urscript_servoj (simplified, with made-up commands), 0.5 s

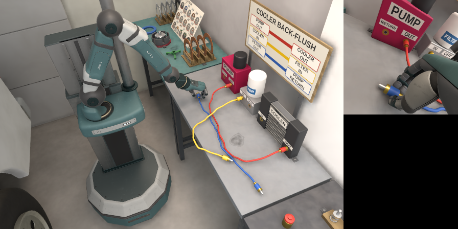R joints -85 22 130 -14 19, 78 502 783, -18 14 -97, 34 94 7, 14, tips 15 29 124, 21 59 125, 4 57 126. Torso joints 482. Base. Camera 1035 119 1696, -69 16 -71, 32 94 -10
servoj([-1.4843, 0.3783, 2.2614, -0.2407, 0.3266])
rq_move(217)
set_thumb([0.015, 0.029, 0.124])
set_index([0.021, 0.059, 0.125])
set_middle([0.004, 0.057, 0.126])
set_torso([0.482])
set_base([0.000, 0.000, 0.0000])

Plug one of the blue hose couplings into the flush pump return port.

servoj([-1.4846, 0.3345, 2.2536, -0.1840, 0.3417])
rq_move(255)
set_thumb([0.017, 0.050, 0.118])
set_index([0.020, 0.047, 0.121])
set_middle([0.004, 0.051, 0.123])
set_base([0.000, 0.000, 0.0003])
